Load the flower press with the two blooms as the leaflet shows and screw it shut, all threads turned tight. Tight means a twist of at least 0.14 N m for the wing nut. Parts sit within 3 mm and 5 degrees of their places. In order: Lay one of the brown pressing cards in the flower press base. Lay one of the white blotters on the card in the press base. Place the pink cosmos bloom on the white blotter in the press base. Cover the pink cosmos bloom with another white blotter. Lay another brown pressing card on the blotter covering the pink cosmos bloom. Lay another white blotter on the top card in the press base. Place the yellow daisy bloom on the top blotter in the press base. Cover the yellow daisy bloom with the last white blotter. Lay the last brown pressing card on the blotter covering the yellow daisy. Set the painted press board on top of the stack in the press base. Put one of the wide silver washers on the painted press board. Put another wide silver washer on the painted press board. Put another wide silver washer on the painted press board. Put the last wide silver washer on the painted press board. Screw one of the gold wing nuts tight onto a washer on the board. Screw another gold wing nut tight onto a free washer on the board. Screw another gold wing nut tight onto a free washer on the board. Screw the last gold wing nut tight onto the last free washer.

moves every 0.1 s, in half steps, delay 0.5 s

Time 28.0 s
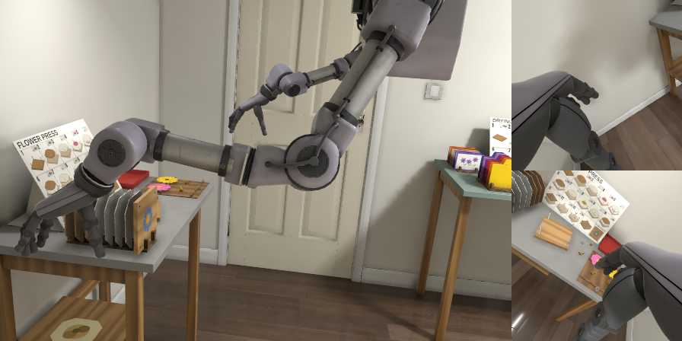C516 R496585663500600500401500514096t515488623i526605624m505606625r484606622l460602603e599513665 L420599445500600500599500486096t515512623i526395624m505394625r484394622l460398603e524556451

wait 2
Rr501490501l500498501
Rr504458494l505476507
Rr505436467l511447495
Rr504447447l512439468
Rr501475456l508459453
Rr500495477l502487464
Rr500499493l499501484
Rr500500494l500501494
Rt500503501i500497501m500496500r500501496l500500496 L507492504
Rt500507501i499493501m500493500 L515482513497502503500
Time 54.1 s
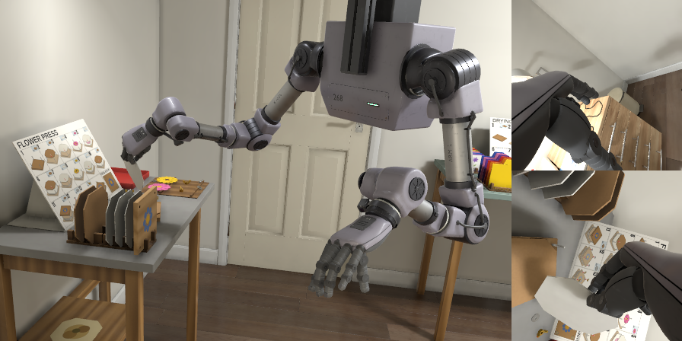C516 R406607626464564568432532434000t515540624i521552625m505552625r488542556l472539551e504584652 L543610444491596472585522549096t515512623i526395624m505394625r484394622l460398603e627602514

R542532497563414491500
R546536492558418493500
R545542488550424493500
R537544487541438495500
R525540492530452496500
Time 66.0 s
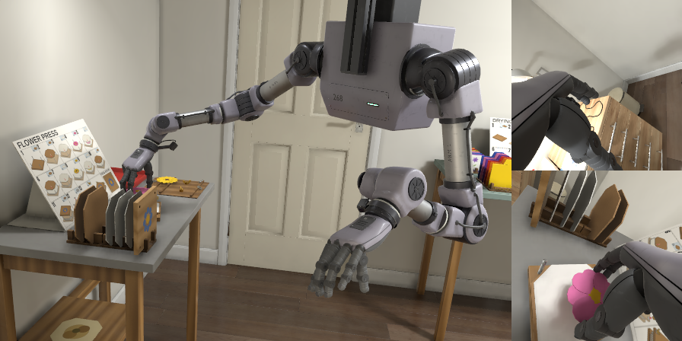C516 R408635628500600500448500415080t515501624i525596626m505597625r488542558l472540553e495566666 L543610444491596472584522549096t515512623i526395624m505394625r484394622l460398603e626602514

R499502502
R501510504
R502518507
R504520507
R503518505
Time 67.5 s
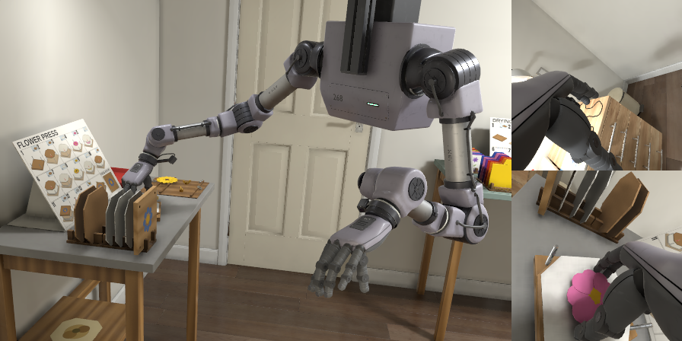C516 R408646628499600500450500413082t515500624i525597625m505597625r488542558l472540553e495573659 L543610444491596472584522549096t515512623i526395624m505394625r484394622l460398603e627602514

hold
Ri500498500
hold
hold
hold
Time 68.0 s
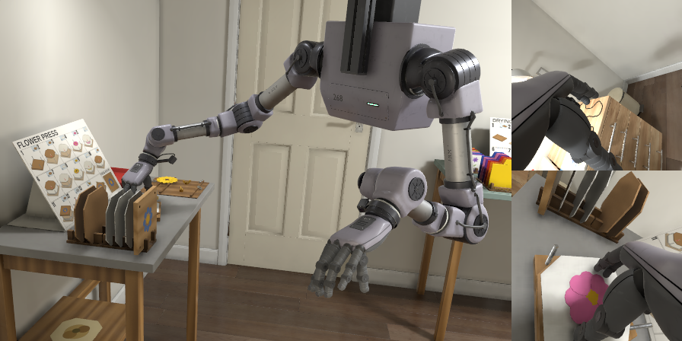C516 R408646628499600500450500413087t515498624i525600626m505600625r488542558l472540553e495573659 L543610444491596472584522549096t515512623i526395624m505394625r484394622l460398603e627602514

hold
hold
hold
Rm500499500
hold
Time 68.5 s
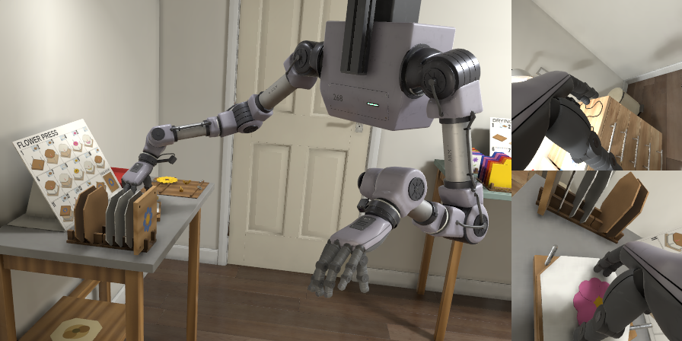C516 R408646628499600500450499413088t515497624i525597626m505602625r488542558l472540553e495573659 L543610444491596472584522549096t515512623i526395624m505394625r484394622l460398603e627602514

hold
R497482503501504498500t500504500i500498500m500497500r500498508l501498507
R492464508501508498500t500505500i500496500m500493500
R482462514501514498500i500496500m500495500
R477476516501518498500i500496500m500495500
R480496511500518500500m500495500
R488512507500512500500t500505500i500499500m500497500
R495514503t500501500i500499500m500497500
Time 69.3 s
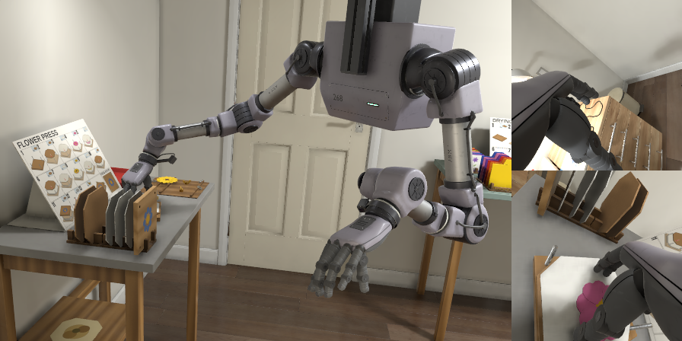C516 R408645628500600500449500414087t515498624i525597626m505601625r488541559l473539554e495572660 L543610444491596472584522549096t515512623i526395624m505394625r484394622l460398603e627602514

hold
Rt500498500
hold
R500502500
R500510500
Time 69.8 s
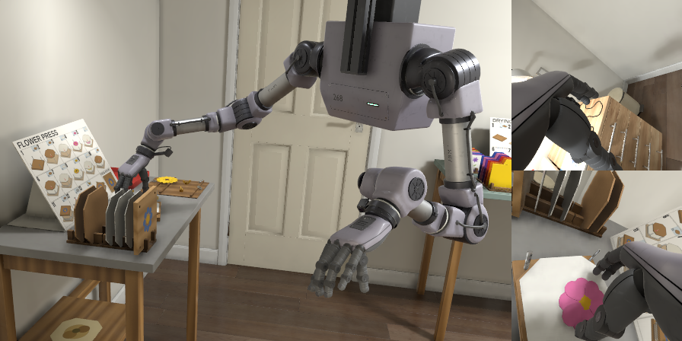C516 R404641631501600500439500421075t515503624i525592626m505593625r489540566l473537559e494570661 L543610444491596472584522549096t515512623i526395624m505394625r484394622l460398603e627602514

R500520500499500502500
R501522498
R501518498
R500510500
hold
hold
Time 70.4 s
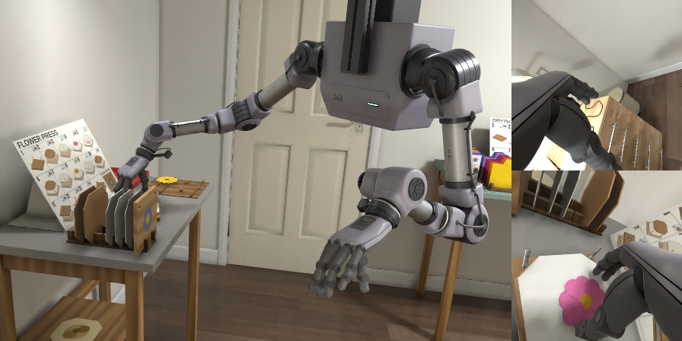C516 R403642631501600500438500421074t515503624i525591626m505592625r489540566l473537559e494571659 L543610444491596472584522549096t515512623i526395624m505394625r484394622l460398603e627602514

Rt500505500i500497500m500496500
Rt500506500i500496500m500495500
Ri500501500m500495500
Rt500506500m500501500
Rt500506500
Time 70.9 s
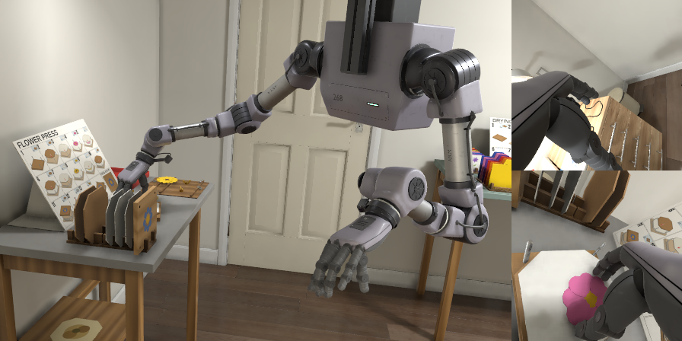C516 R403645631500600500438500421074t515502624i525591626m505592625r489540566l473537559e494573657 L543610444491596472584522549096t515512623i526395624m505394625r484394622l460398603e627602514

hold
Rt500502500m500499500
Rt500506500i500497500m500496500r500500499l500500499
Rt500508500i500496500m500495500r500500497l500500497
hold
Rr500500497
Rr500500497l500500498
Rl500500498
Rr500500497l500500498
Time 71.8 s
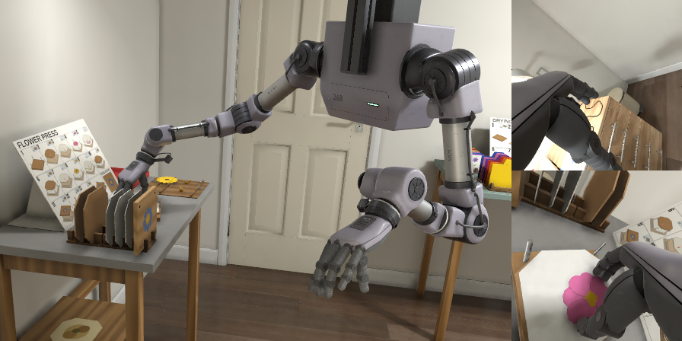C516 R403645631500600500438500421068t515507624i525591625m505590625r489540565l473538559e494573657 L543610444491596472584522549096t515512623i526395624m505394625r484394622l460398603e627602514

Rl500501498
hold
R502502501r500501499l500501498
hold
hold
Rr500501499l500501499
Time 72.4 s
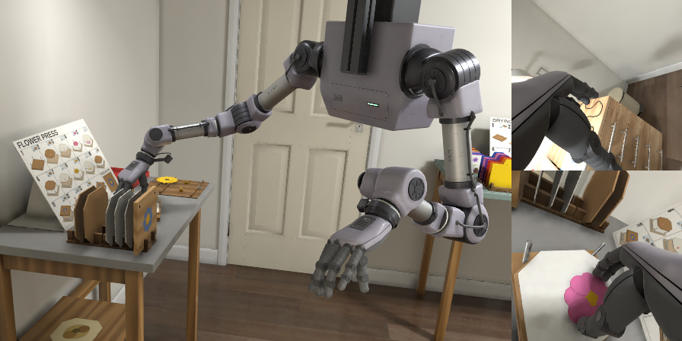C516 R403645631499600500438499421066t515509624i524589625m505590625r489540560l473538555e494573657 L543610444491596472584522549096t515512623i526395624m505394625r484394622l460398603e627602514

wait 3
R502498501
R502492499
R502482499502496501500
R504474495502492501500
R508470492500486500500
R514474487501480498500
R514486485501476498500
R515500483498478499500
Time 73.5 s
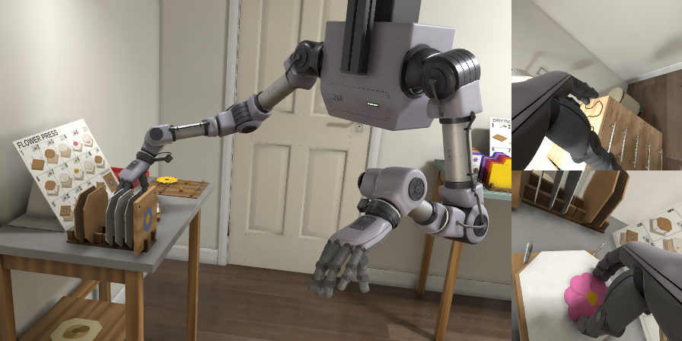C516 R404645631500600500438500421066t515509624i524588626m505591625r488542558l472540552e494572658 L543610444491596472584522549096t515512623i526395624m505394625r484394622l460398603e627602514

R511512491498486499500
R507520496500492500500
R502514499
hold
hold
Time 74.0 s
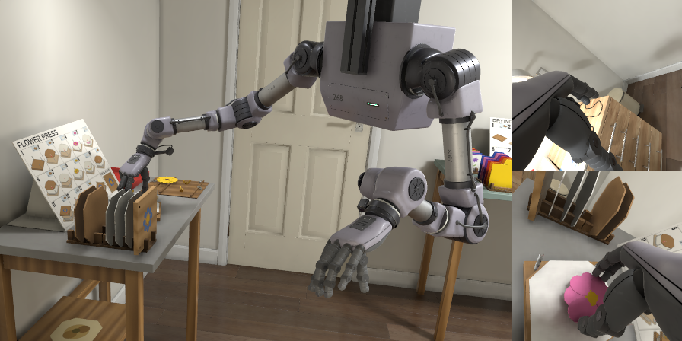C516 R406639629500600501448501415065t515509624i524588626m505591625r488542558l472540552e493569661 L543610445491596472584522549096t515512623i526395624m505394625r484394622l460398603e627602514

R500508500500498500500
R502516501500496500500
R502518501
R502514501500498500500
R502508501
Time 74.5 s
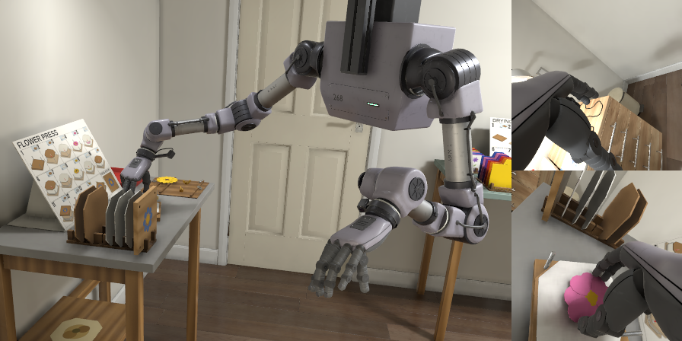C516 R408642627500600500456500410065t515509624i524588626m505591625r488542558l472540552e493571659 L543610444491596472584522549096t515512623i526395624m505394625r484394622l460398603e627602514

R500504500r500501500
Rt501503500i500501500m500496500r500500502l500499502
Rt500498500i500502500m500499500r500499505l500499505
Rt500494500m500501500r500499505l500500506
Rt500493500i500502500r500499506l500499505
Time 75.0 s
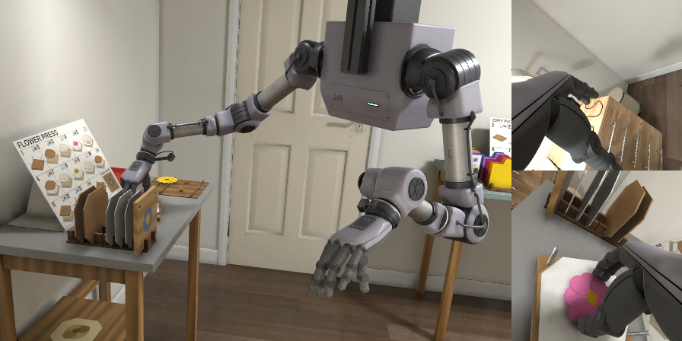C516 R408645627500600500458500409065t515509624i524588626m505591625r488542558l472540552e493572657 L543610444491596472584522549096t515512623i526395624m505394625r484394622l460398603e627602514

Rm500501500l500499504
Rr500499503l500499502
hold
hold
hold
